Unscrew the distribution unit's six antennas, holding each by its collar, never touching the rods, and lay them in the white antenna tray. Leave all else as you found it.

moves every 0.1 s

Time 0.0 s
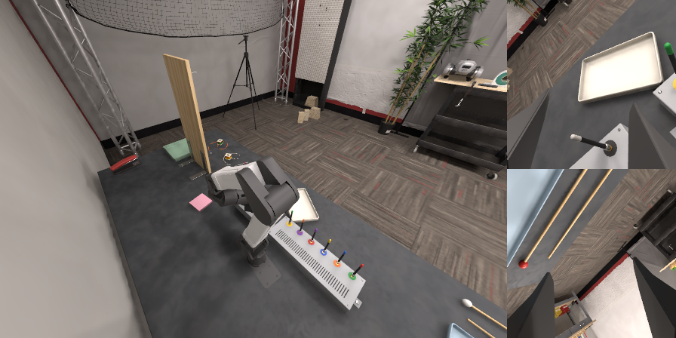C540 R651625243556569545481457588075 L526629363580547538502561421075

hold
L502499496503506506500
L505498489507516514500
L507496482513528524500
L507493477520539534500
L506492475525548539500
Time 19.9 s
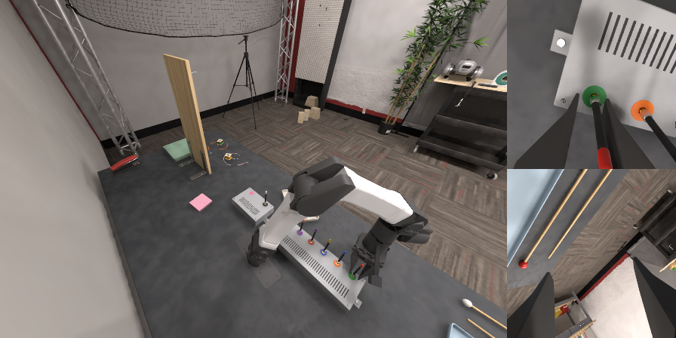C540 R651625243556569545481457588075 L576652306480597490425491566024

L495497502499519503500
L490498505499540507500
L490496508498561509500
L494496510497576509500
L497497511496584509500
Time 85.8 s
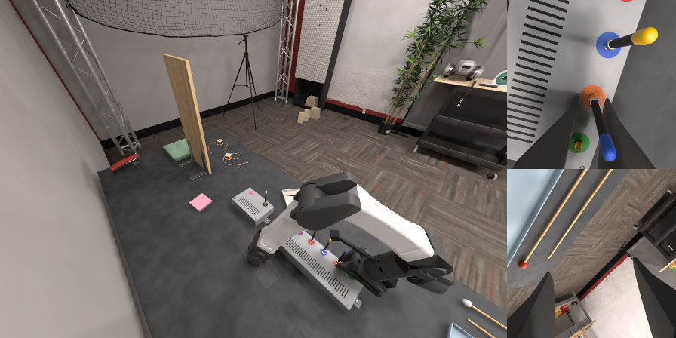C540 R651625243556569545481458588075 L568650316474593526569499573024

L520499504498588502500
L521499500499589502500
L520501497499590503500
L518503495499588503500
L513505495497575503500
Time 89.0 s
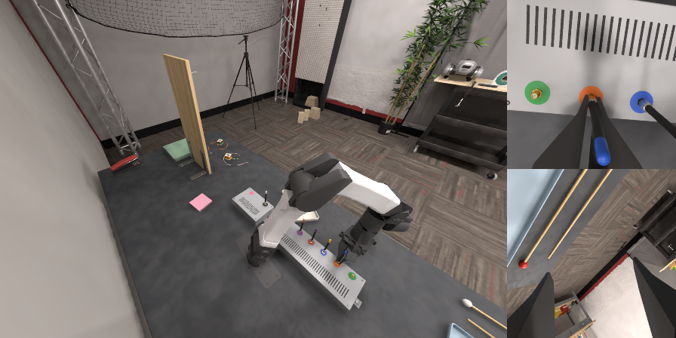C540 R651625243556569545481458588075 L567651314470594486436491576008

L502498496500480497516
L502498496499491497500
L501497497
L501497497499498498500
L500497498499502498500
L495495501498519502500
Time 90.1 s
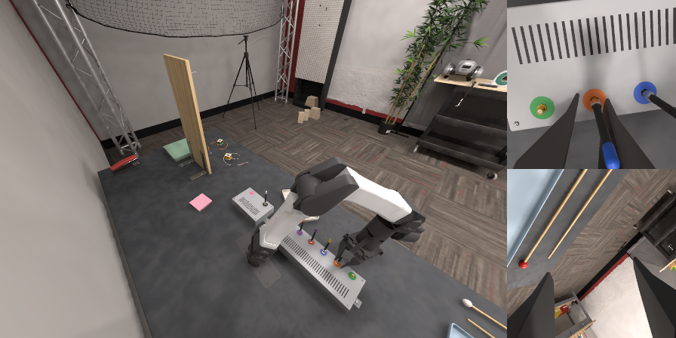C540 R651625243556569545481458588075 L567650314466594497471492595024

L505491516496587504500
L509491516497588502500
L512494514498588503500
L515496512498588503500
L516497509498588503500
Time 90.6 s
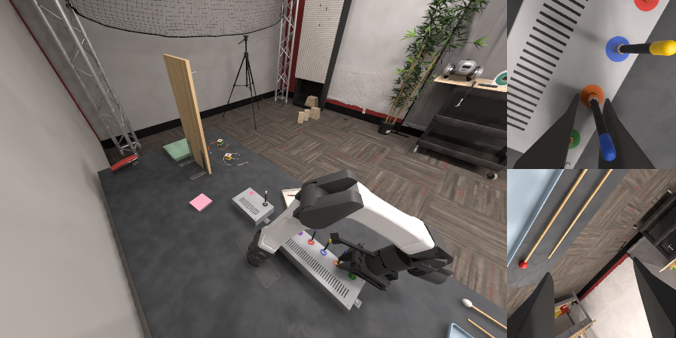C540 R651625243556569545481458588075 L568650316473593524561498579024

L519498506498589502500
L521499503499589502500
L521501500499590502500
L520503497499590503500
L518504495498588504500
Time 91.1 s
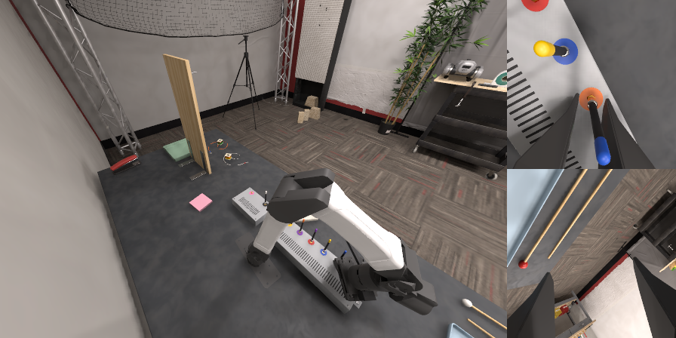C540 R651625243556569545481458588075 L569651317497594534600505496024

L513505494497576503500
L507505494496560503500
L503503496497537502500
L500502498498518501476
L499502499
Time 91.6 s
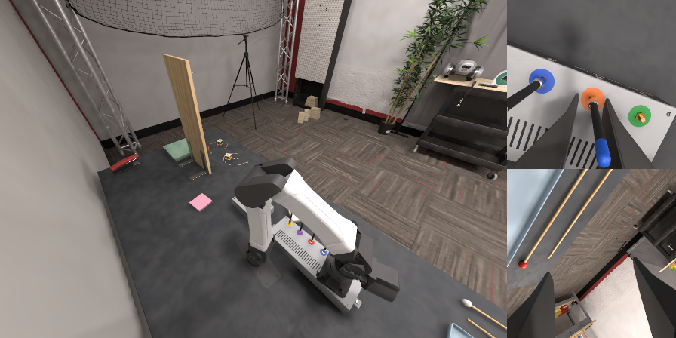C540 R651625243556569545481458588075 L569652317513595528578508438018

hold
hold
hold
hold
L495498502502482498500
L492495504506462496500
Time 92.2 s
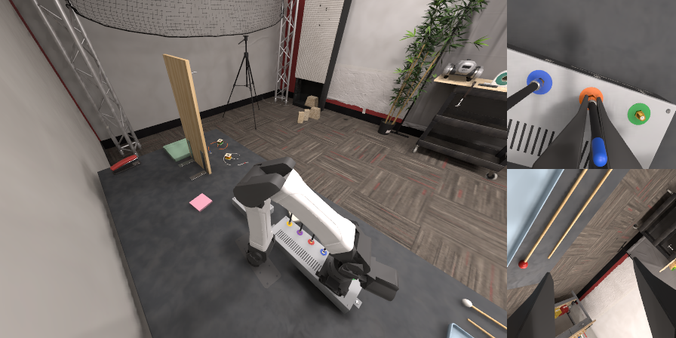C540 R651625243556569545481458588075 L569652317513595528577507437008

L486495505507439497500
L480495505507421498500
L478495503507414498500
L478495499506412497500
L479496495507411498500
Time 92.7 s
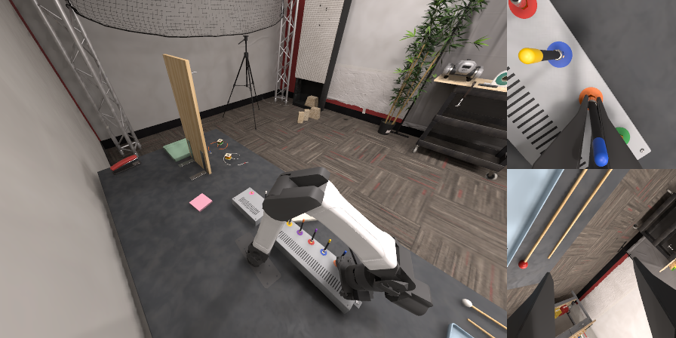C540 R651625243556569545481458588075 L569650317497593536600505494008

L481496493507411499500
L483497490507411499500
L486499488507411499500
L490500486507411499500
L494501484506411499500
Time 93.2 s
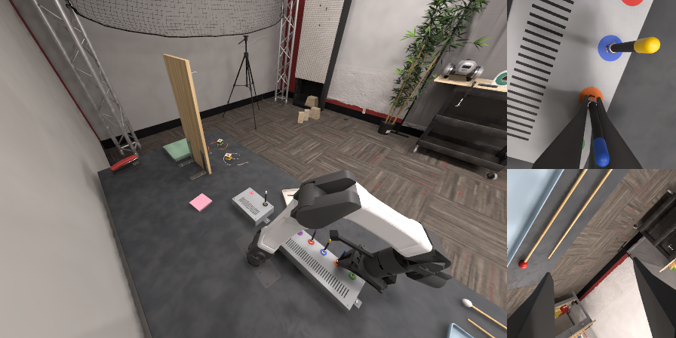C540 R651625243556569545481458588075 L568650316471593522555498583008

L498501483505410497500
L503500483504410495500
L507501483504410495500
L510502484504412494500
L510502487504424494500
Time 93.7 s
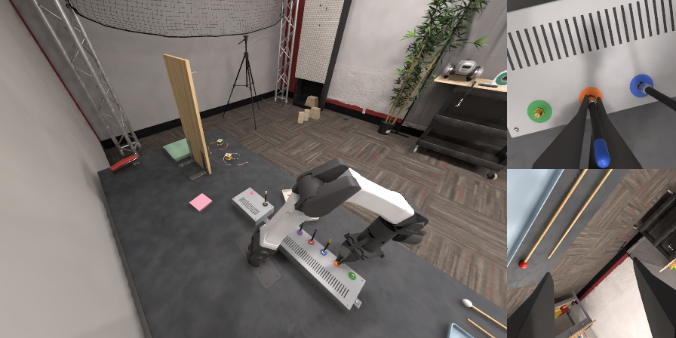C540 R651625243556569545481458588075 L567651315466594494462492592008

L509502490503439494500
L506501493502461496500
L503499496501480497516
hold
L502498497499497497500
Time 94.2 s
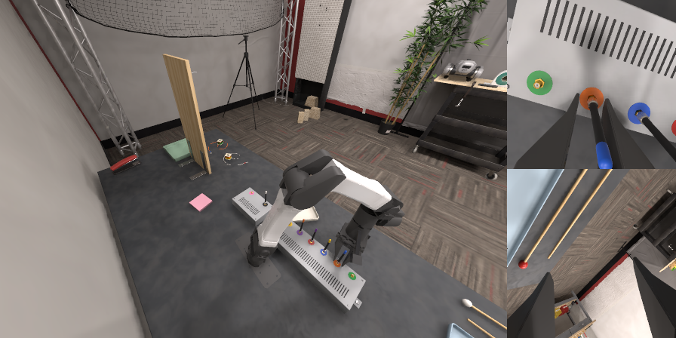C540 R651625243556569545481458588075 L567652314473595483424490565024

hold
L500497498499502498500
L495496501498519502500
L490494505497540506500
L493493509496562507500
L498494513495578507500
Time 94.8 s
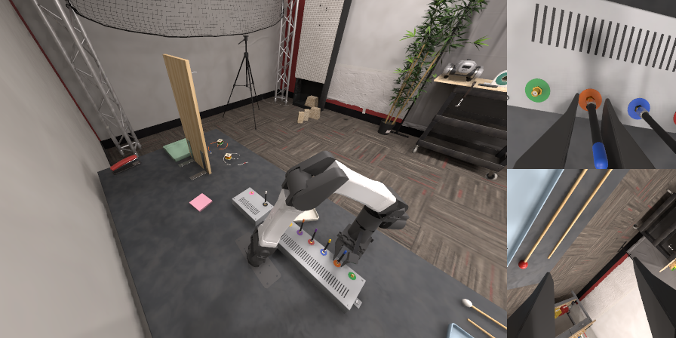C540 R651625243556569545481458588075 L567650314471595486434490574024

L501494515494586506500
L502492516495588506500
L505491516496589504500
L509491514497589502500
L512494513498590505500
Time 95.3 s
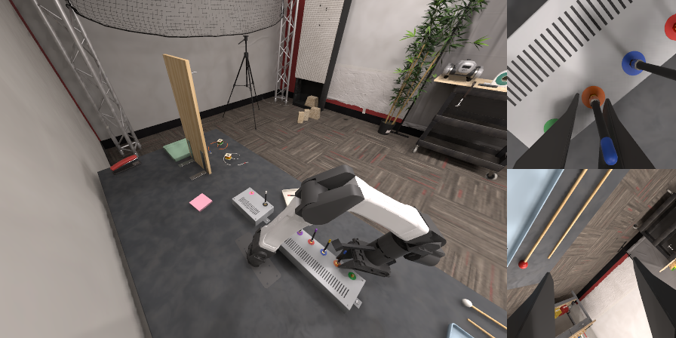C540 R651625243556569545481458588075 L568649315468594514528495596024

L513495512501590508500
L515494511506590510500
L519492509511589509500
L523493506514589507500
L526494502516588504500
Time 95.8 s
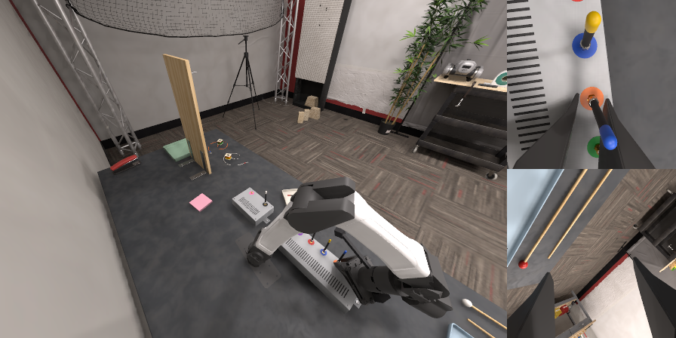C540 R651625243556569545481458588075 L569650316486590542596502529024

L527494498517589500500
L527495493516588497500
L522497492513576495500
L516498493509560495500
L510498497506538496500
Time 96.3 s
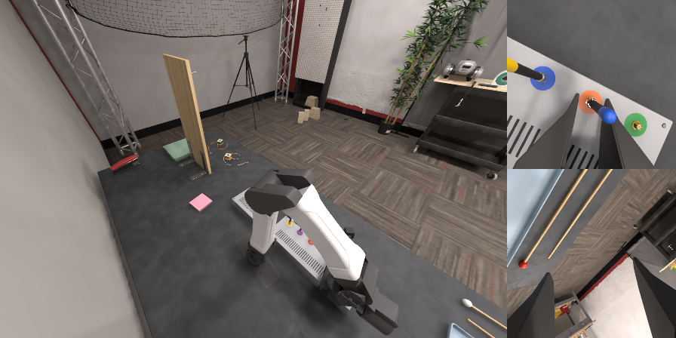C540 R651625243556569545481458588075 L570651317524584548585506448024

L503498501504519498500
L501498502503508499500
hold
hold
L500499501502501498476
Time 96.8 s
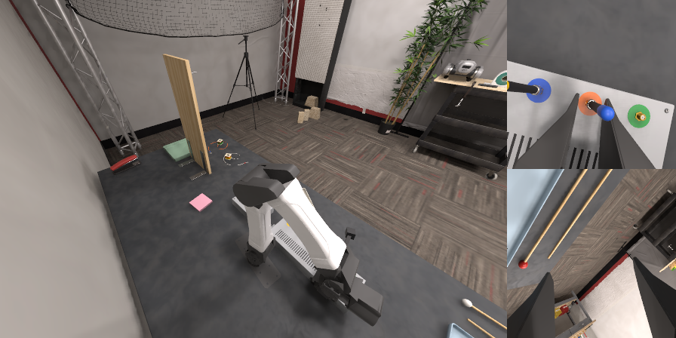C540 R651625243556569545481458588075 L570651317534583544572507431024

hold
hold
hold
L499499502502498498500
L495497504503485497500
L490495507504469496500
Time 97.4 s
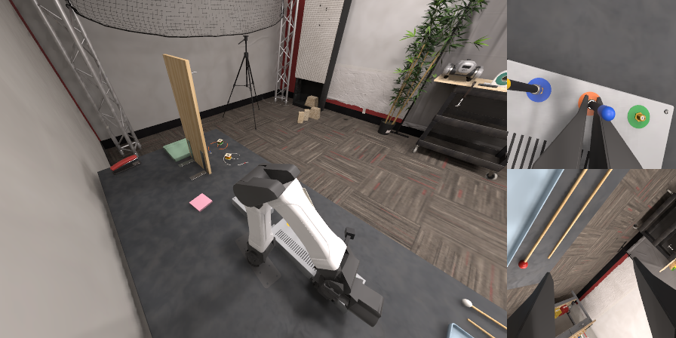C540 R651625243556569545481458588075 L570651317534582546575506434008

L484493508504451498500
L478492509504438499500
L475487508505432499500
L474483505505431500500
L480485501503440500500
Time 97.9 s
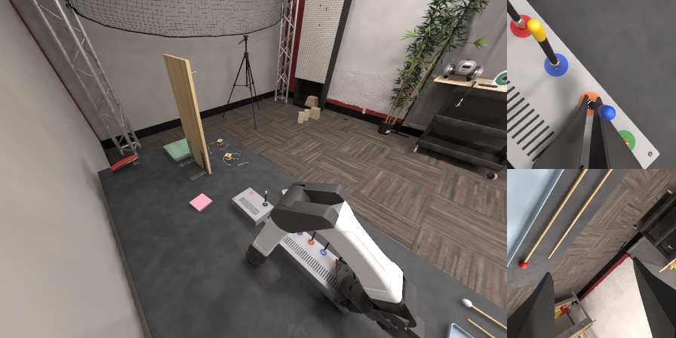C540 R651625243556569545481458588075 L570648317507580560598505483008

L486490498501452500500
L492495498501470500500
L496498499500485501500
L497499499
hold
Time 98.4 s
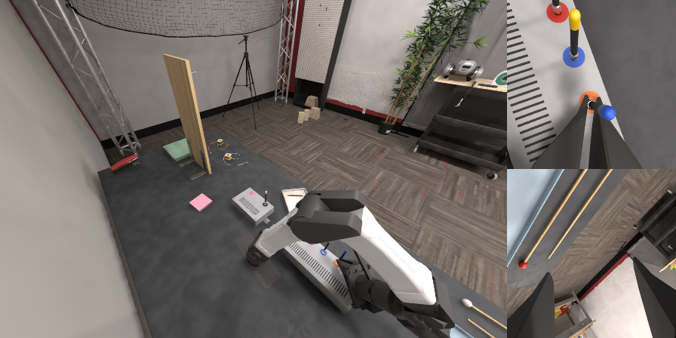C540 R651625243556569545481458588075 L569646317487580559598502519008

hold
hold
L498497499490500499500
L498494499479500497500
L501491504467494493500
L505489512458486489500
